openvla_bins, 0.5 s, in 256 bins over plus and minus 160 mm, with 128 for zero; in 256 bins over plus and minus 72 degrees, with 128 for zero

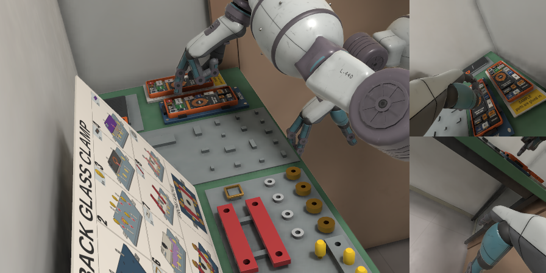R 308 22 1262, 20 81 54, -98 19 8, 119, tips 21 -14 152, 30 130 154, 6 130 154. L 16 -114 1127, 11 84 54, 97 -21 12, 0, tips 45 -96 117, 40 -135 150, 7 -50 80. Base. Camera 1407, -11 -84 -54

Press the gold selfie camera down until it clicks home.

128 128 128 128 128 128 255 128 128 128 128 128 128 128 128 128 113 144 120 130 145 139 0 128 128 128 128 128 128 128 128 128 128 128 128
